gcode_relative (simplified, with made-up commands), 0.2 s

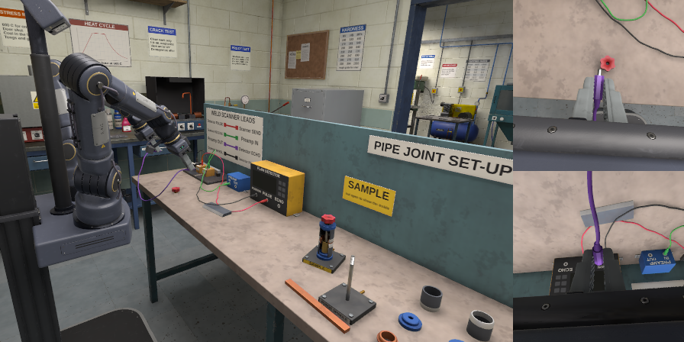R 384 -181 1074, 50 0 -87, -1 100 0, 10. L 385 176 1074, 50 0 -86, 0 -100 0, 10. Base. Camera -106 -1248 1401, 58 76 -28, 80 -60 3

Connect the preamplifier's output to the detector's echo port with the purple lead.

T1 G91 G1 X0.0 Y0.2 Z0.0 A0.0 B0.0 C0.0 S0.5
T2 G91 G1 X0.0 Y0.2 Z0.0 A0.0 B0.0 C0.0 S0.5
M100 (base) 6.9 -46.3 0.0
